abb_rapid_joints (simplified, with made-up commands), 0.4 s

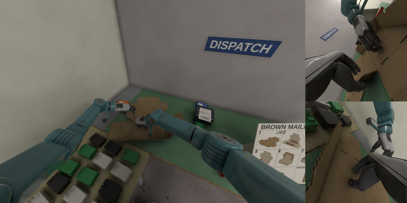R joints 64 -7 -81 49 56 -38 -19, 541 130 17, 21 -4 -98, 32 95 3, 26, tips 15 29 123, 20 70 124, 4 69 124. L joints 50 22 -19 40 93 -64 -107, 631 234 53, 41 -29 -87, -21 90 -39, 32, tips 15 -15 124, 21 -61 126, 4 -61 126. Torso joints 318. Base. Camera 146 11 602, 75 10 -65, 13 -99 0
T_ROB_R: MoveAbsJ [63.7,-6.6,-80.7,49.1,56.5,-37.9,-18.6], v10, fine, tool0;
T_ROB_R: g_MoveTo 25.9;
T_ROB_R: Set_thumb [14.8,28.5,122.7];
T_ROB_R: Set_index [20.3,70.1,124.3];
T_ROB_R: Set_middle [4.1,68.8,124.2];
T_ROB_L: MoveAbsJ [50.4,22.5,-18.9,40.0,93.3,-64.3,-106.6], v10, fine, tool0;
T_ROB_L: g_MoveTo 31.6;
T_ROB_L: Set_thumb [15.3,-14.6,124.2];
T_ROB_L: Set_index [21.1,-60.9,125.7];
T_ROB_L: Set_middle [4.1,-61.4,125.6];
Set_torso [318.1];
Set_base [0.0,0.0,0.0];

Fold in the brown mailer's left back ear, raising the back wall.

T_ROB_R: MoveAbsJ [63.2,-7.2,-81.1,46.7,57.5,-37.9,-20.5], v30, fine, tool0;
T_ROB_R: g_MoveTo 29.4;
T_ROB_R: Set_thumb [15.2,25.2,123.9];
T_ROB_R: Set_index [21.3,69.6,125.0];
T_ROB_R: Set_middle [4.1,70.4,125.1];
T_ROB_L: MoveAbsJ [52.6,21.5,-18.7,34.3,93.8,-66.1,-113.9], v60, fine, tool0;
T_ROB_L: g_MoveTo 22.4;
T_ROB_L: Set_thumb [15.5,-15.5,124.2];
T_ROB_L: Set_index [21.1,-51.4,124.9];
T_ROB_L: Set_middle [4.1,-51.8,124.7];
Set_base [-0.1,-0.1,0.0];
